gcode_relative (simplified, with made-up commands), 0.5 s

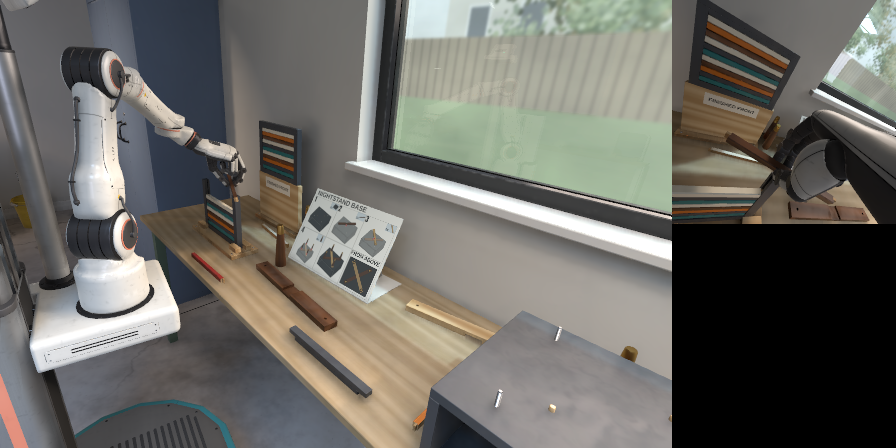R 491 408 1055, 24 9 -97, 95 -25 21, 7, tips 22 53 175, 34 82 177, 8 82 177, -14 61 80, -31 59 72. Base. Camera 71 -948 1461, 52 77 -38, 84 -54 5

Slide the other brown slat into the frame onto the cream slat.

G91 G1 X-10.1 Y82.7 Z-5.8 A-8.7 B-1.3 C17.2 S0.0
